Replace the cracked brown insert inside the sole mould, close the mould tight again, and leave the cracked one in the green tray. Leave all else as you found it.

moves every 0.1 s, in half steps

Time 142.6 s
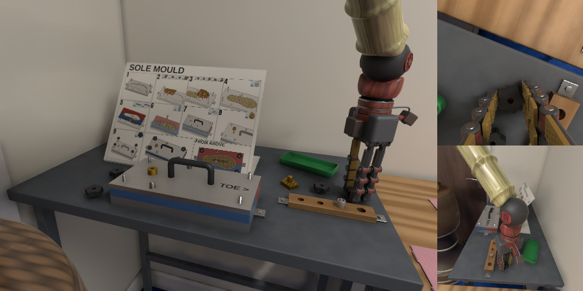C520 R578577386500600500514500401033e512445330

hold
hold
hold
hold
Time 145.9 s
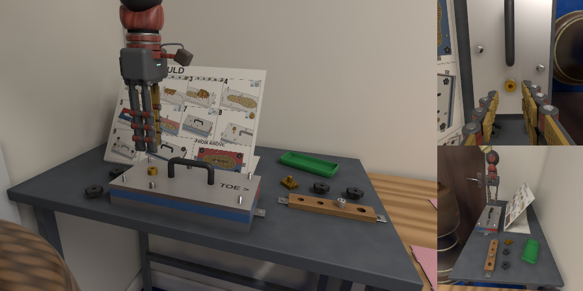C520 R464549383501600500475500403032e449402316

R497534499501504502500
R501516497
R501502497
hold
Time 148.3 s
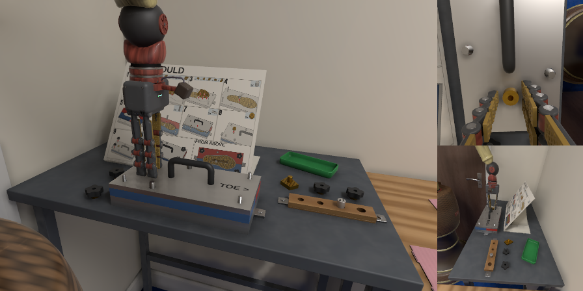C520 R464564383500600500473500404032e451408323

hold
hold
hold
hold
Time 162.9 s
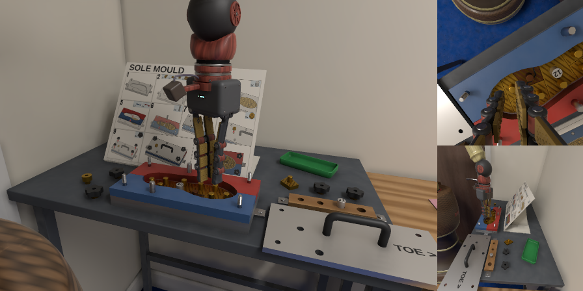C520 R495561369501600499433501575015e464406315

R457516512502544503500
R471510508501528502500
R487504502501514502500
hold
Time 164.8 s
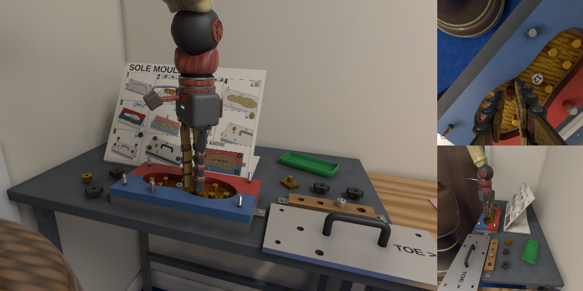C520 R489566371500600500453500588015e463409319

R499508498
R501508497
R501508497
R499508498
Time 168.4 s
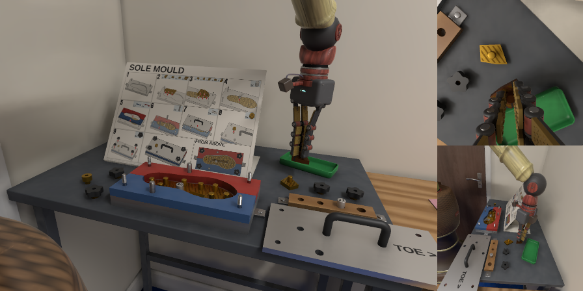C520 R555564413499600499453501588010e498441342

R547514565
R533508548
R520504530
R509498513
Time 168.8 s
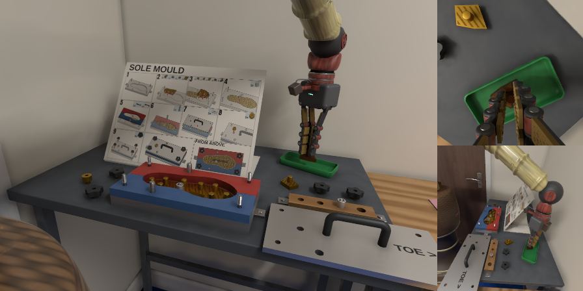C520 R563568424499600499453500588010e503455348

hold
hold
hold
hold
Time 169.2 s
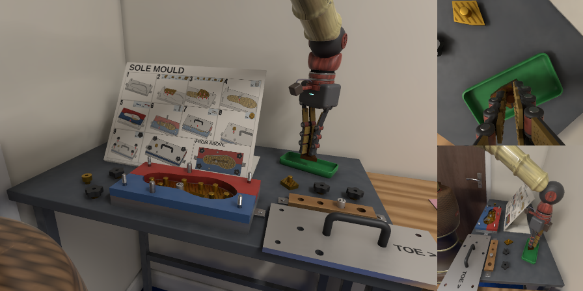C520 R564568425500600500453500588010e503456348

hold
hold
R496494498
hold
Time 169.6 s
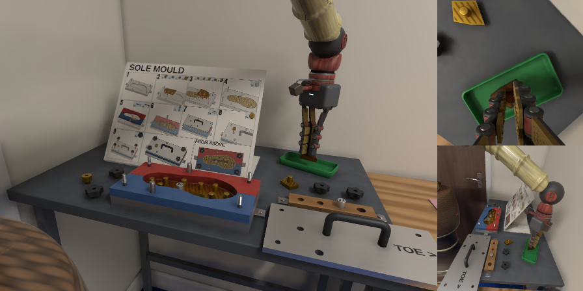C520 R564568425500600500453500588010e503456348

R496494498
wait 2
R496498498500498500500
R496502498500496500500
R495506496500494500500
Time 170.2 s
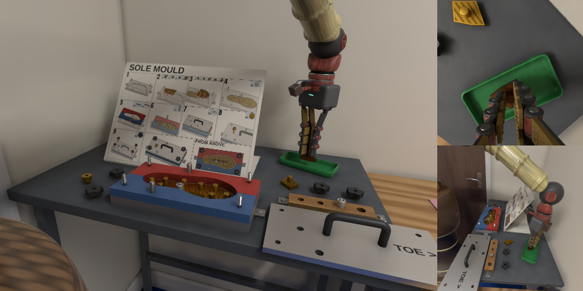C520 R563568425500600500452500588010e503456349

R496506498
R498506497
R498506497
R498506497
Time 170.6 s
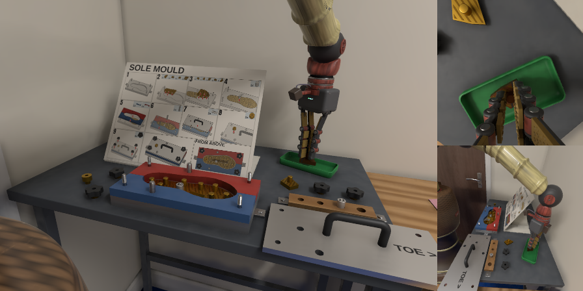C520 R563571425500600500450500586010e503457349

R496506498
R497504499
R497504499
R498502497
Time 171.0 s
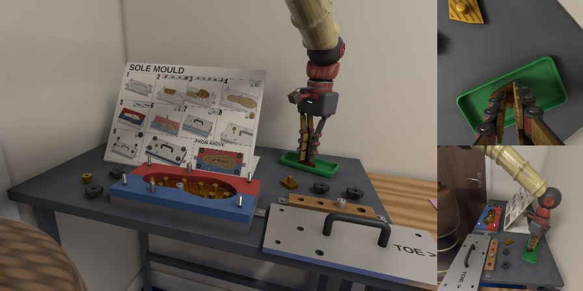C520 R563573425500600500450500586010e503459349

R498502497
R499500498
R496500498
hold
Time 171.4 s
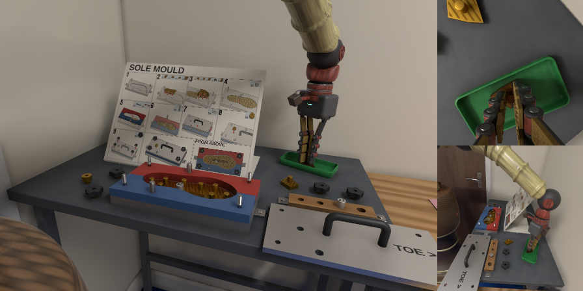C520 R563574425500600500450500586010e503459349

hold
hold
R499496498500500500510
hold
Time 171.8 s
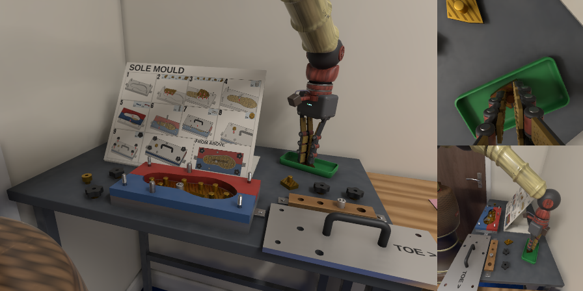C520 R563574425500600500450500586010e503459349

hold
hold
hold
hold
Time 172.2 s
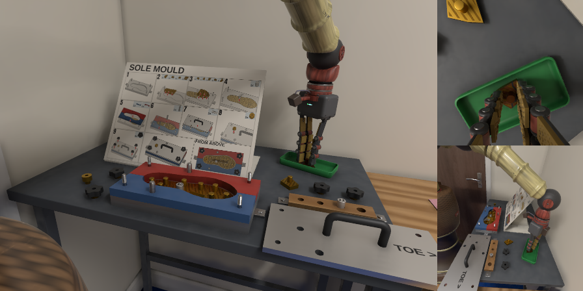C520 R563574425500600500450500586020e503460349

hold
hold
R496478498
R496462498502496499500
R497460495502482499500
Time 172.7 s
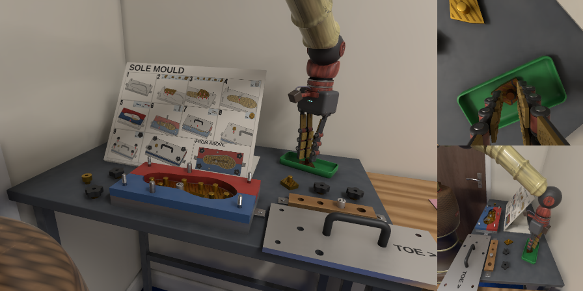C520 R563571425500600500449500586020e503457349

R493474490500464500500
R486482483498438501500
R479484473499416498500
R472488463499404498500
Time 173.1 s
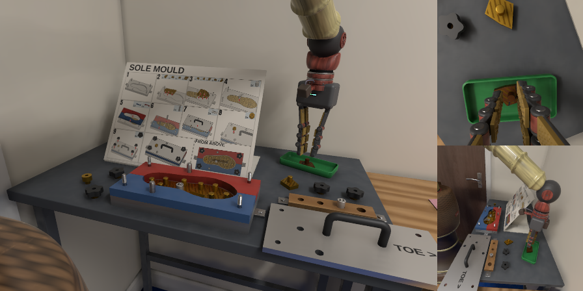C520 R562567423500600500423500563020e501451346

R466490458500400500500
R466494458498398501500
R468496457500398500500
R466498458499398498500
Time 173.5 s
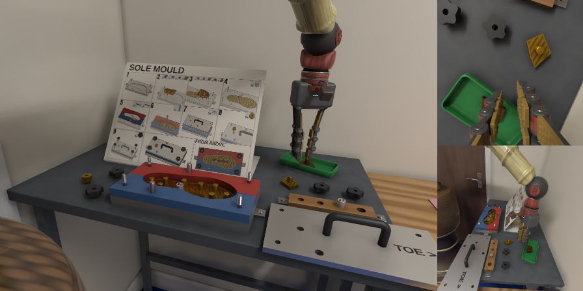C520 R554566413500600501401500485020e498441341

R465498456499398498500
R466496458497398499500
R469496458498402501500
R472496463498414501500
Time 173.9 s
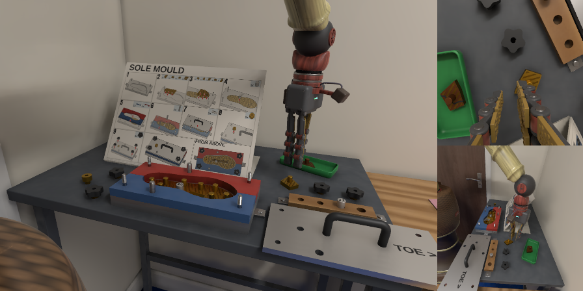C520 R548566404500600500438500421020e494434337

R477496470500428500500
R483496478500448500500
R487496485500466500500
R493496493500482500500
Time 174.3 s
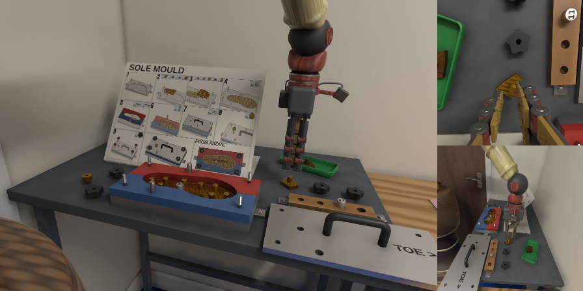C520 R544566399500600501475500403020e492430334

hold
hold
hold
R498512497
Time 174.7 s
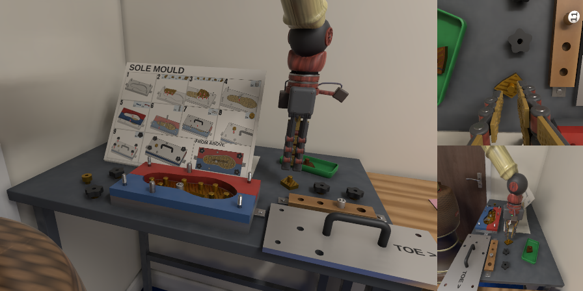C520 R544566399500600500478500402020e492430334

R499528496499502498500
R499532496
R499524498500500500500
R497516499
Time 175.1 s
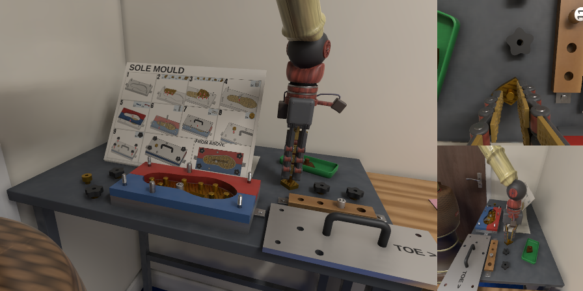C520 R544573399500600500477500403020e494434336

R499510498
hold
hold
R497496499500500500480
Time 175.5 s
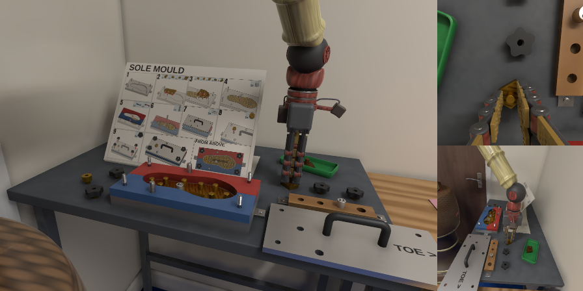C520 R544575399500600500477500403020e494435336

hold
hold
hold
hold
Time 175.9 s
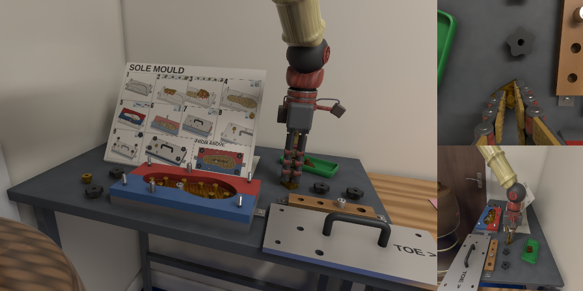C520 R544575399500600500477500403011e494435337

hold
hold
hold
hold
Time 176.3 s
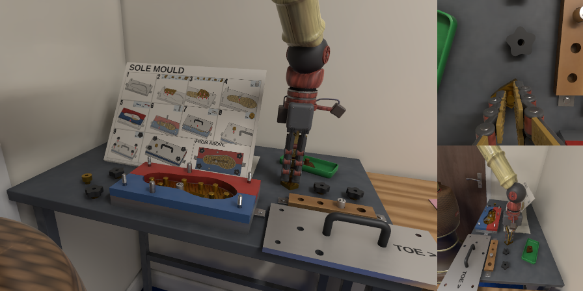C520 R544575399500600500477500403010e494435337

hold
R495482496500508500500
R493466493500520500500
R483450482502542499500
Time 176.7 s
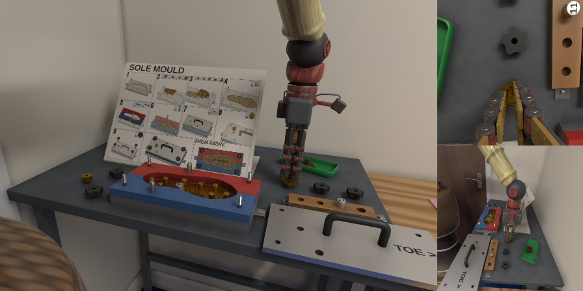C520 R544571398500600500467500406009e493433335

R467442467500564500500
R449438450500582500500
R437438436498594501500
R430450429499600503500
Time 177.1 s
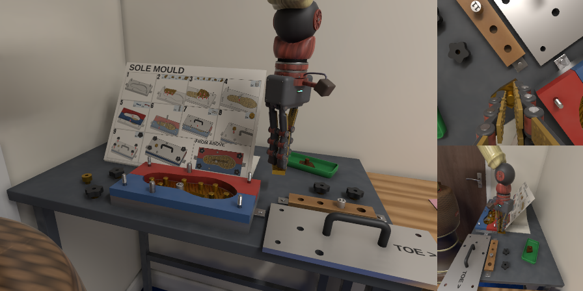C520 R533558387501600501417501444009e485419326

R427462429499604503500
R414480438499606503500
R402492453499604503500
R394502469498602504500
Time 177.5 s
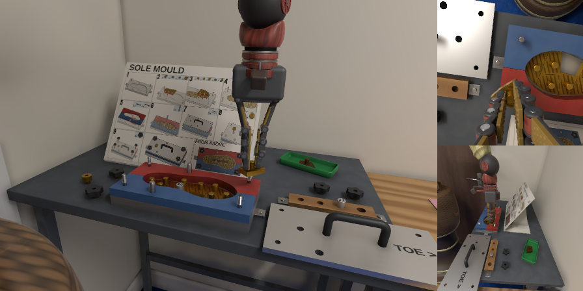C520 R514555375501600501402501518009e474408316

R392504480499602503500
R395508485499596503500
R406512487499590503500
R427518489499578503500
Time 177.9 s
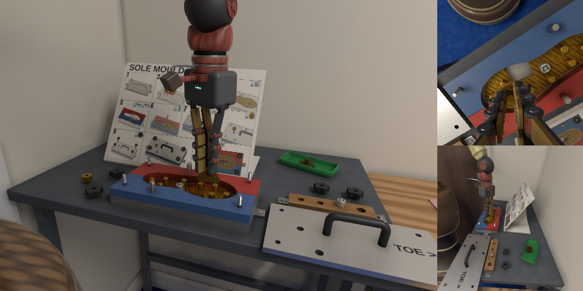C520 R493558372501600500436501577009e463405314

R451522492501562502500
R475526495501540502500
R491526497501522502500
R500522500
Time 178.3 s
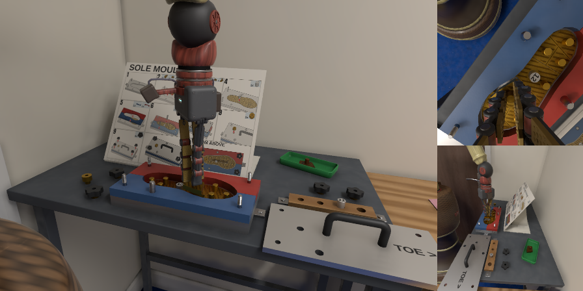C520 R488564371500600500459500591009e462407317

R501518497
R501510497
hold
R499496498
hold
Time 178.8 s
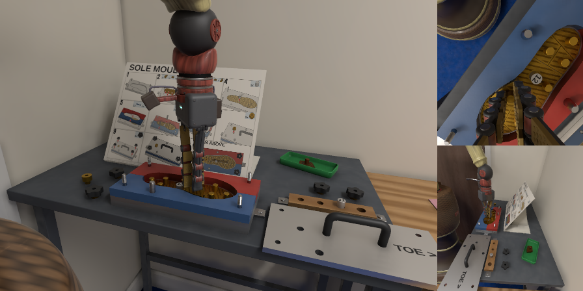C520 R488566371500600500458500591009e463409318

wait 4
R501496497
hold
Re509500513
hold
hold
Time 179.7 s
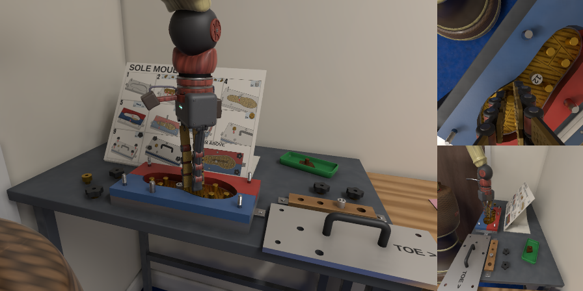C520 R488566371500600500458500591009e463408319

R502496499
R502500499
R500504500500498500500
R500508500
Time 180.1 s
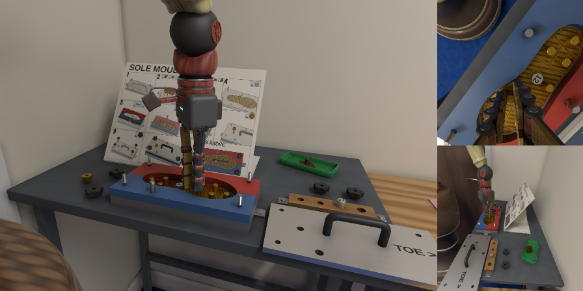C520 R489567371500600500458500591009e464409320

R500506500
R499502498
R499500496
hold
